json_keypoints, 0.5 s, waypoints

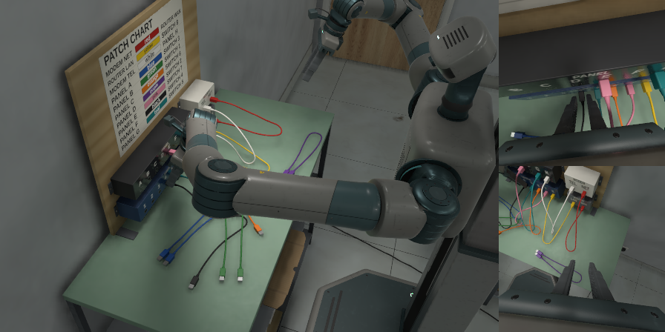R 471 -347 259, 36 10 -93, 25 -97 -1, 34. L 749 104 84, 41 0 -91, -1 -100 0, 23. Base. Camera 211 977 1054, 24 -70 -67, -94 -34 2
{"right": {"points": [427.5, -358.7, 370.6, 464.0, -320.7, 259.5, 477.7, -372.7, 259.2]}, "left": {"points": [700.5, 104.1, 194.0, 749.0, 82.1, 84.4, 749.3, 125.0, 84.3]}, "base": [0.0, 0.0, 0.000]}

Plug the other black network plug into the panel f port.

{"right": {"points": [427.7, -358.7, 370.5, 464.2, -320.7, 259.4, 477.8, -372.8, 259.1]}, "left": {"points": [650.2, 112.2, 291.6, 699.8, 93.5, 181.8, 697.1, 136.3, 181.7]}, "base": [0.1, 0.0, 0.000]}
